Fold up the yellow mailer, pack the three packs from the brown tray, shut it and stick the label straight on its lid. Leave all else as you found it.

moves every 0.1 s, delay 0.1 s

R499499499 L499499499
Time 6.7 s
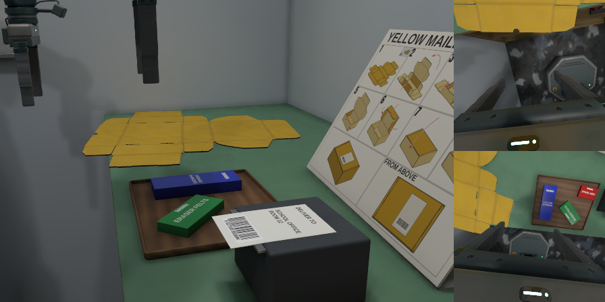C516 R465526445500600500525500403128e454474362 L383548517500600500525500403128e303476545

hold
R497500500501501501500
R495502502502502502500
R491505504503504504500e498504501
R487507507504506506500e498505501
R483509509505508508500e497507500
R479511512506510510500e496509500
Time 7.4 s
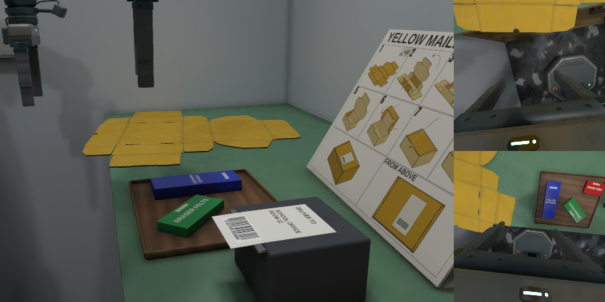C516 R463527447496600503521504402128e454475362 L383548517500600500525500403128e303476545

R475511514507513513500e495512499
R472512517507515515500e494513499
R469511520508518518500e494515499
R466510523508520520500e493516499
R464508525507522522500e492517498
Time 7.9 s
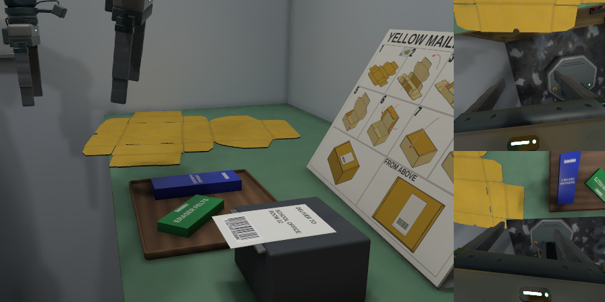C516 R452533454478596515500515401128e452481361 L383548517500600500525500403128e303476545

R462506527507524525500e490520497
R462502529506527528500e489522497
R463499530505529532500e487524495
R466495532504531535500e486524495
R470492533502533538500e485525495
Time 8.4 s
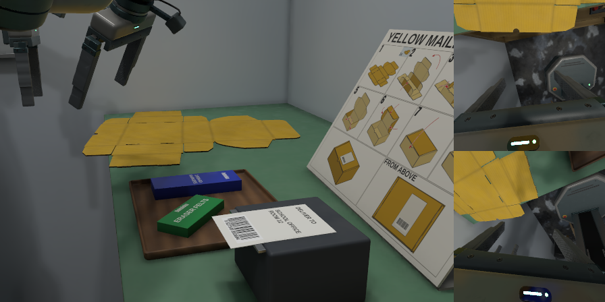C516 R436535466453581536457515411128e448489359 L383548517500600500525500403128e303476546

R476488534500534541500e483526494
R483485534499535544500e483527494
R490483533497536547500e482526493
R498482531495536551500e482525493
R505481529493535554500e481524494
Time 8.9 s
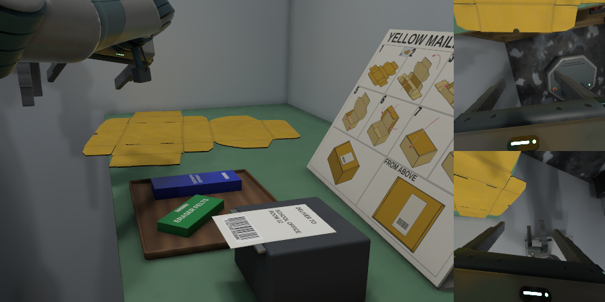C516 R427531482440546565421474445128e441500356 L383548517500600500525500403128e303476546

R513481527492533557500e482522494
R519481524492531559500e484520495
R525484520491529562500e485517495
R529489516491527564500e486516494
R534496513490526566500e487514495
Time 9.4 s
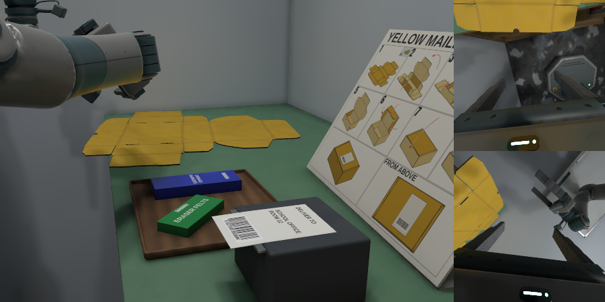C516 R432523494456508589457411487128e434509353 L383548517500600500525500403128e303476545

R536505509490525568500e488513495
R536513506490523569500
R533520503490521569500
R526525501490519567500
R519528500490517566500
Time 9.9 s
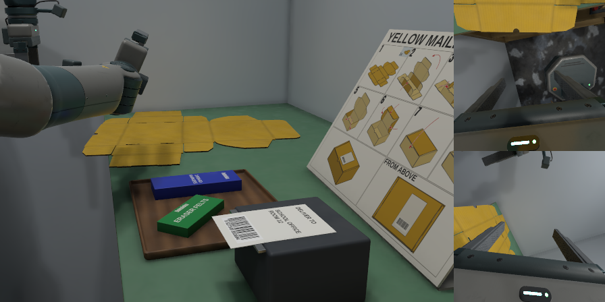C516 R448526498491496600554416501128e429514350 L383548517500600500525500403128e303476545

R510533499490516565500
R503537497490516564500
R496543493488516562500
R494548489486517561500
R498547485483520557500
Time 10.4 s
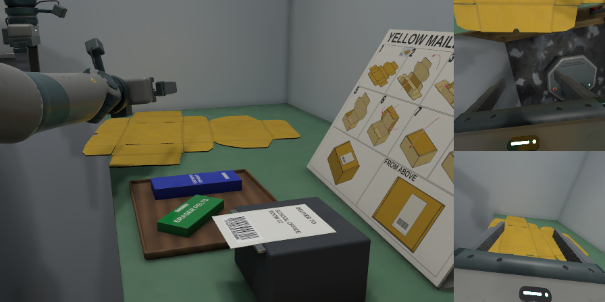C516 R453541498513515598599499487128e429515349 L383548517500600500525500403128e303476545

R507542481481522549500
R515532478480522539500
R522523475481522531500e513486506
R524516473482521525500e514484507
R523511470482520522500
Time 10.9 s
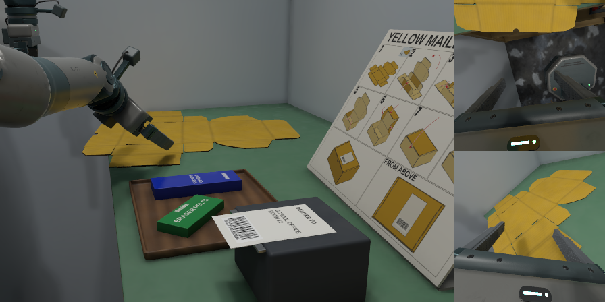C516 R456558490520551584568554451128e433511350 L383548517500600500525500403128e303476545

R519507469482519520500
R515507466482519519500
R510506465482518517500
R506504464483517516500e510487506
R503500465484516515500
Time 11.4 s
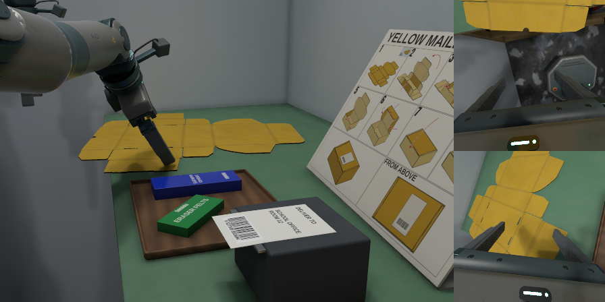C516 R465562476521579558529551419128e439504353 L383548517500600500525500403128e303476545

R500495466485515514500
R498492468486514513500
R496491469487513511500
R495490470487512510500
R494489472488510509500
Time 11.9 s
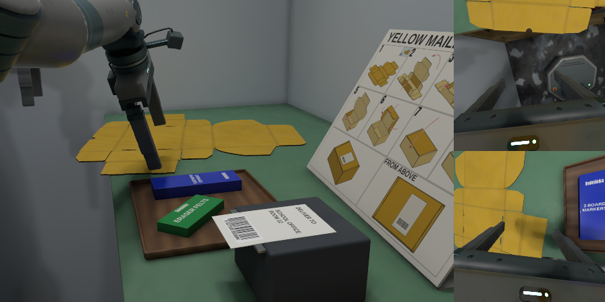C516 R465561463514592537503537407128e442500354 L383548517500600500525500403128e303476545

R494489473488509508500
R494489476489508507500
R495489478490507506500
R494489480492506506500
R495490482493506505500
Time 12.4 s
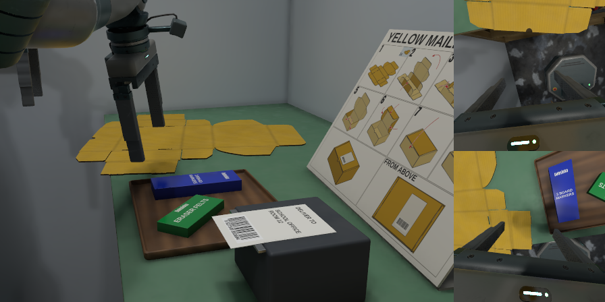C516 R462556452507598519486520403128e444496355 L383548517500600500525500403128e303476545

R496491484494505504500
R497493487494504502500
R497494490496502502500
R497496494497501501500
R498497496
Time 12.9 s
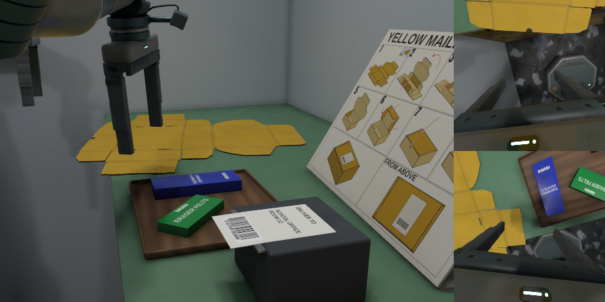C516 R461553446503599510478510403128e445494356 L383548517500600500525500403128e303476545

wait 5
R499499498
hold
hold
R499498498
hold
hold
R500499499500500500460 L504499499500501500460
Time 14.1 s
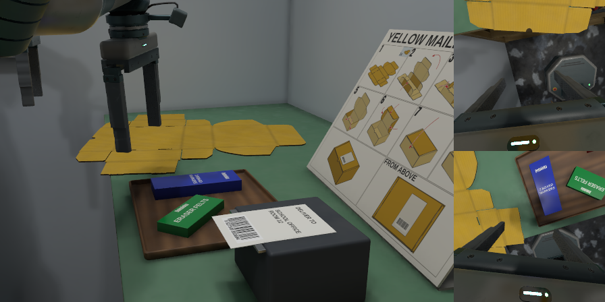C516 R461552445502600508478509403128e446494356 L383548517500600500525500403128e303476545

R500499499500500500460 L511500500500502500460
R499499499500500500460 L524502502500503500460
R499499499500500500460 L537504504499505500462
R499499499500500500462 L551505505499507500500
L562506506499509500500
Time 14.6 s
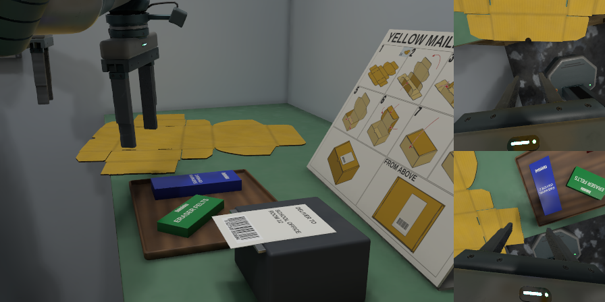C516 R460552445502600508478508403088e446494356 L392549518499600499521499402050e309482544

L569506507499510499500
L572507507498510499500
L572507508498511499500
L572507508499511499500
L572507508499511499500
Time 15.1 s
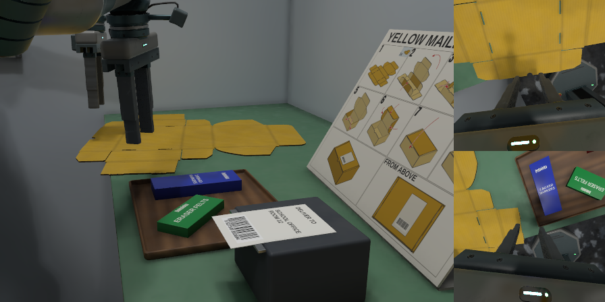C516 R461552445502600508478508403050e446494356 L422553522499600495506496400050e336495538

L572507508499510499500
L573507508499510499500
L573507508499510499500
L572507508499510498500
L569507508499510498500
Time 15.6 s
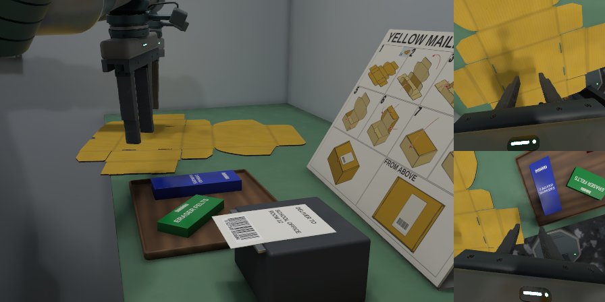C516 R461552445502600508478508403050e446494356 L454557526498600492490492401050e368496529

L560507507500509498500
L551506506500507499500
L536504504501505499500
R499499499 L523502503501503499500
L510501502
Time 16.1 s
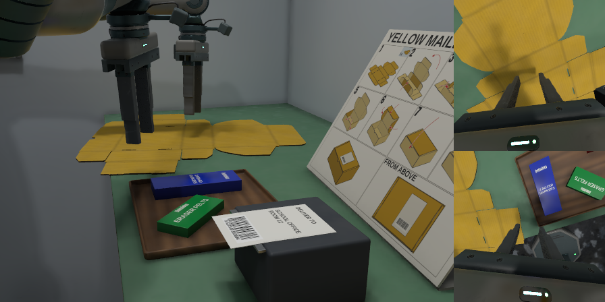C516 R461552445502600508478508403050e446494356 L478559528497600491478490403050e395486516

L503500501
hold
hold
hold
hold
hold
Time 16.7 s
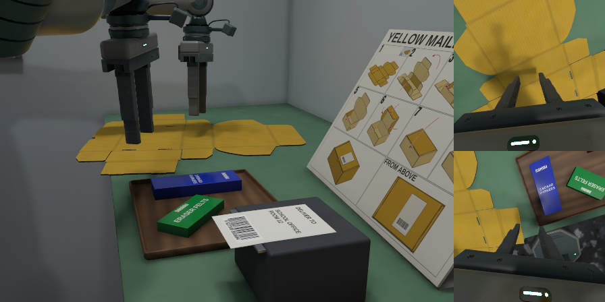C516 R461552445502600508478508403050e446494356 L480560529498600492478491403050e398485514

L498498498
L497497497
hold
hold
hold
hold
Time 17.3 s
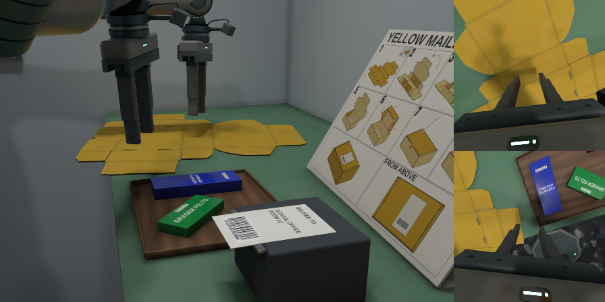C516 R461552445502600508478508403050e446494356 L480559529498600492478491403050e398485514

B503499504
B511498512
B522496522
B532495532
B539493541
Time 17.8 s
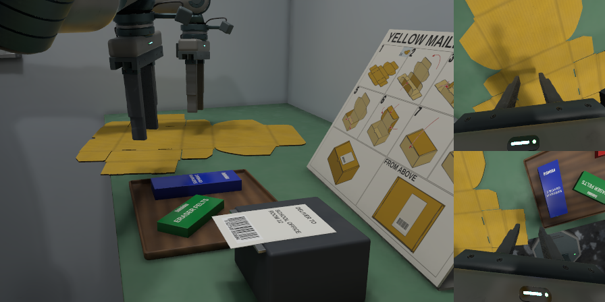C516 R463552451502600508482509402050e451494360 L479559536499600492482492402050e398485516

B545493546
B548493549
B548493550
B545493549
B541493544
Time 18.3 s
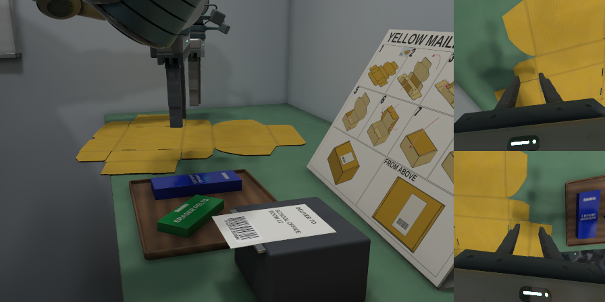C516 R475552478500600508500508400050e477494385 L476560563500600491499491400050e399485530

B535494537
B526496528
B516497518
hold
hold
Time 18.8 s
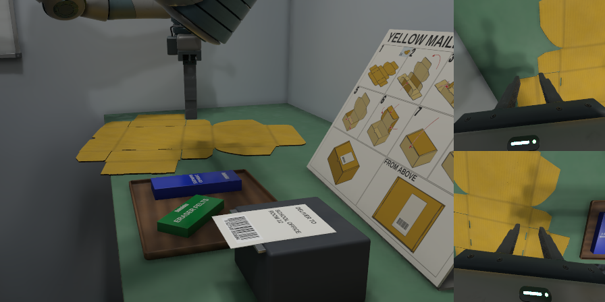C516 R479553495499600508510508401050e493494405 L470560580501600491510491401050e397486540

hold
hold
hold
hold
hold
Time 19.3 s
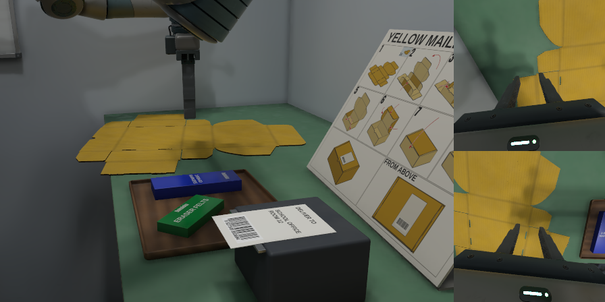C516 R479552494499600508510508401050e493494405 L470559580501600491510491401050e397485540

hold
hold
hold
hold
hold
R500500499 L499499498
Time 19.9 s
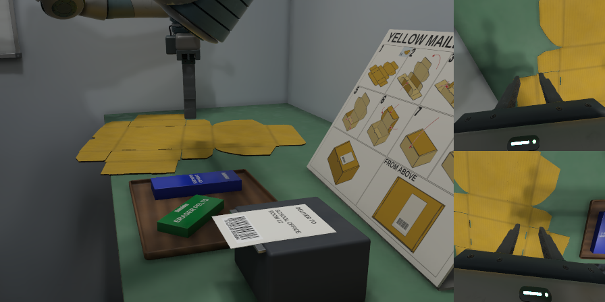C516 R479552494499600508510508401050e493494405 L470559580501600491510491401050e397485540

R500504499 L499503498
R500510498 L499508499
R500520498 L500517500
R500529499 L501523500
R500534499 L501523499
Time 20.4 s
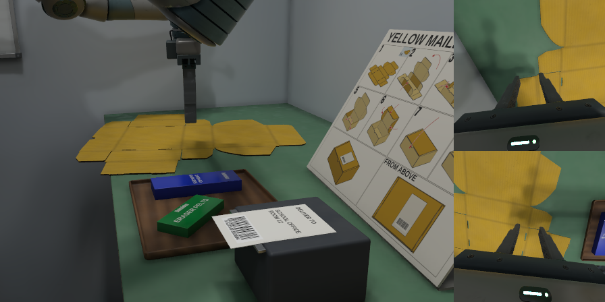C516 R479556494499600508510508401050e492495405 L470562580501600491510491401050e398486539

R500534499 L500517499
R500526499 L499508499
R499517499
R499509499
hold
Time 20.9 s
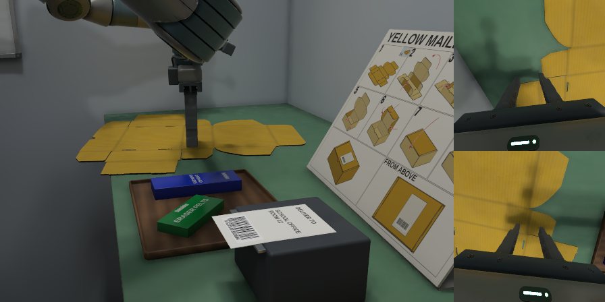C516 R479569494499600508510508401050e488500404 L471570580501600491510491401050e402486536

hold
hold
R500498493500501500500 L501499492
R500498485 L502498485500501500500
R500499475500502500500 L505498474500502500500
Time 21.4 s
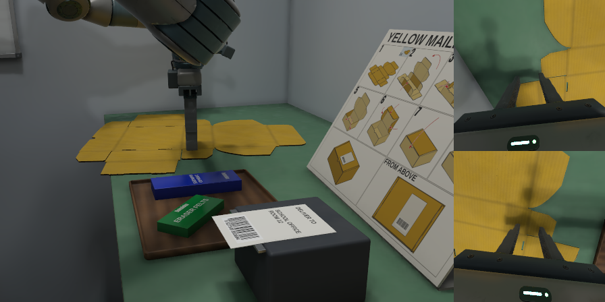C516 R479570494499600508510508401050e488501404 L471570579501600491510491401050e401487536

R500499468501503500500e511506472 L506498468500503500500
R499499469 L506499468
R500500475500502501500 L505499475500502500500
R499504485 L503503484
R499509494 L501508491
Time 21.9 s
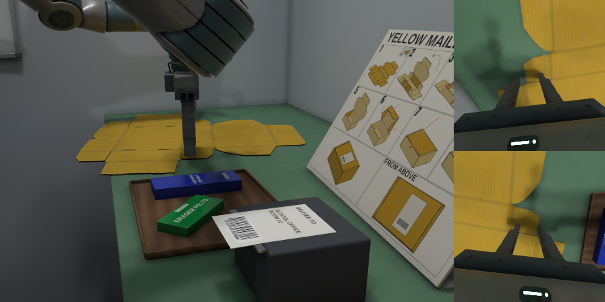C516 R479570482499600509506509401050e492503393 L473570568500600492506492401050e398492535

R499510499499500500500 L500510495500500500500
R500508502 L500508495
R500504504 L500503494
R499503506 L500502492
R499503510 L500501489
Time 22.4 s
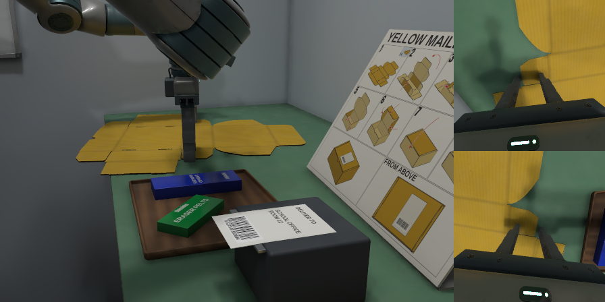C516 R479573482499600507506507400051e491504393 L474573566500600492506492400050e398494533

R499502513 L500501489
R501501512502499500500 L500500491499499500500
R504501510502498500500 L500500496499498500500
R509500511503496500500 L499499498499497500500
R513500512504494500500 L499499499499495500500
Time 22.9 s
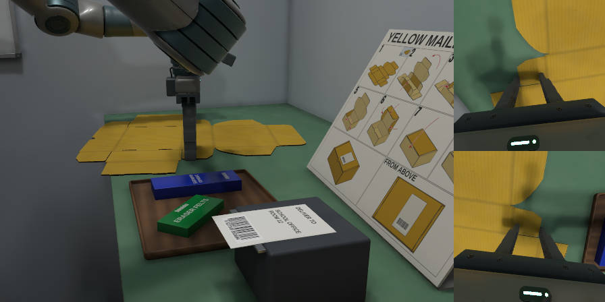C516 R479573484499600505507505400052e490503396 L473573565500600494508494401051e396495533

R517500514504493500500 L499499499498494500500
R519500514504492500500 L499499499498493500500
R521500515504491500500 L499499500498492500500
R521500515504491500500 L499500499498492499500
R520500516504491499500 L499500499498492499500
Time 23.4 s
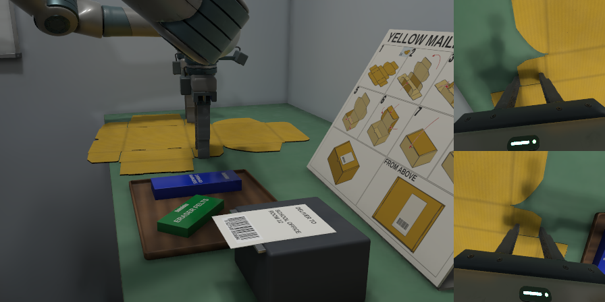C516 R486573488498600505517505402052e491500399 L472573567501600494518494402051e396495533

R519500514503492499500 L499500498498493499500
R514500512503494500500 L500499497498495500500
R510500510503495500500 L501499496498496500500
R504499508 L502498494
R502498507504498500500 L502497493
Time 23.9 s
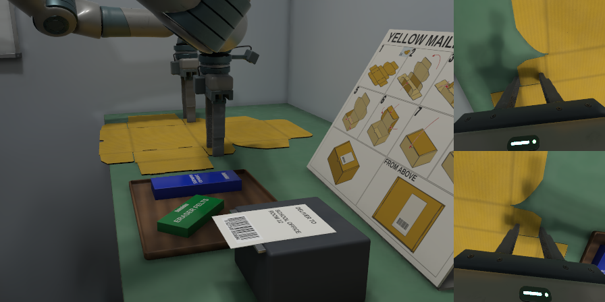C516 R492573491498600505526505403052e492497403 L471573569501600494527494404051e395496534

R499493506505499501500e504497497 L502493493496500499500
R499488506508499502500 L502488492494500498500
R497481507511499503500 L503481491490500497500
R495476508514500503500 L503477488487501496500
R494473512515500504500 L504474485485501496500
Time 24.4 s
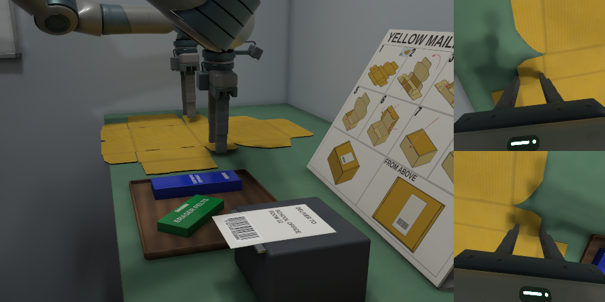C516 R493569492497599511527511404052e494496400 L471569569503599489527488405051e394495535

R493472515516500504500 L505474482485501496500
R492473520516500505500 L506475478484500496500
R491475524517500505500 L507477475484500495500
R490478528517500505500 L508480471484500495500
R489483531516499505500 L508484469484501495500
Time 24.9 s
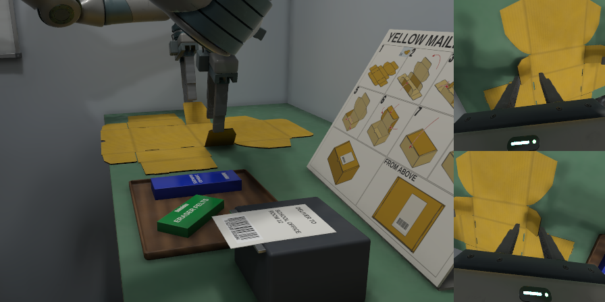C516 R492557497492595531525532409051e497497392 L473557563509595470526468409050e396490537

R489490532514500504500 L509490466486501496500
R489497533510500503500 L509496465489500497500
R489505532506500502500e489503519 L509504466
R490513530 L508512468
R491521524 L507520473
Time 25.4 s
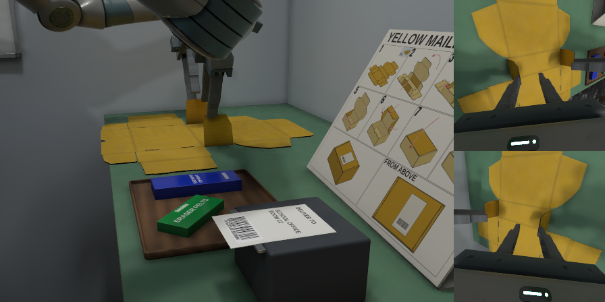C516 R488552511488589544524546414050e495498395 L477552550512589456524454414049e396493535

R493521521502500500500 L506522477
R495520513 L503519484
R496521506 L501520488
R499521502 L500521493
R500521499 L500521498
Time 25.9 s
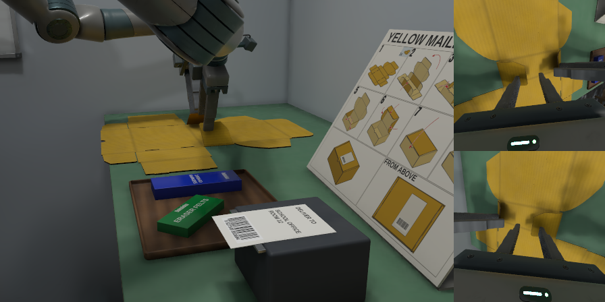C516 R485563518487588545524547415050e489500402 L479563542513588455524453415050e396499531

R500514499 L500514500
L499507500
hold
hold
hold
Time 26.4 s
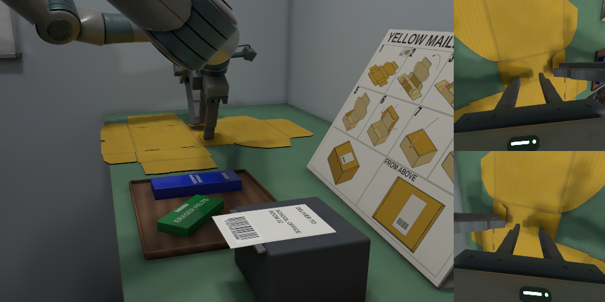C516 R486567518488588545524547415050e487502403 L479567542513588455524453415049e397500529

R499491495499500500500 L497490502501500501500e500493505
R497480489497500500500 L493479505503500501500
R490467479494500499500 L481466512506500502500
R480463468492500498500e516489490 L467463515508501502500
R467475457490500497500e512495487 L450474517510501503500
R457490451488500496500e505502487 L438491516511500503500
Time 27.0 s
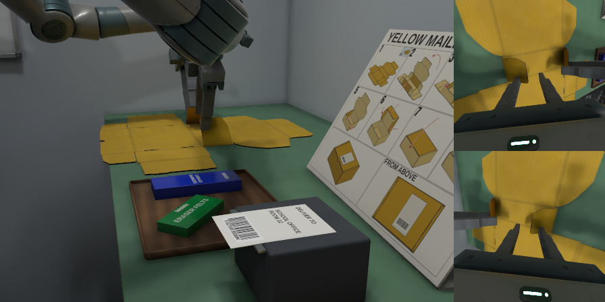C516 R483559513489591540524542412050e491500400 L474559546511591460525459412050e390499534

R451503448487500497500e498509490 L432503516512500504500
R449507448487500497500e495511493 L430508517512500504500
R450509447486500497500 L431508517512500504500
R451512448487500497500 L432510516512500504500
R454519454488500497500 L439519513511500503500
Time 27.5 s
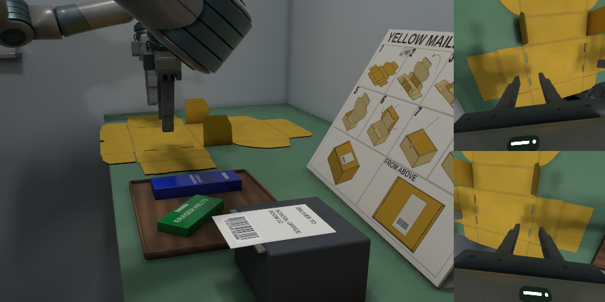C516 R463558492494597523526524406050e491503395 L445558554506597478527477406050e361502540

R460527461489500498500 L447527510510500503500
R470528472492499498500 L462528505507500502500
R481523482495500499500 L476522503504501502500
R491513491 L489512501
L496505499501500501500
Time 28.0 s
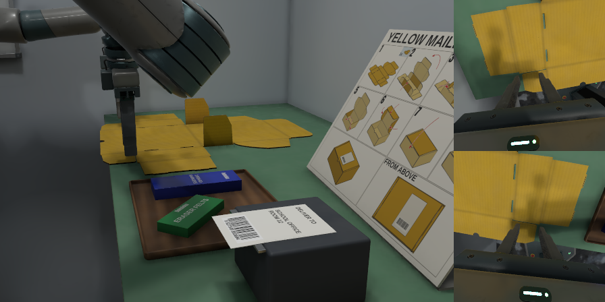C516 R447568476498600510527510404050e485510393 L424568558503600491527491404050e341503539

hold
hold
hold
R499504499499499500500 L499503498
R499508500 L498508497
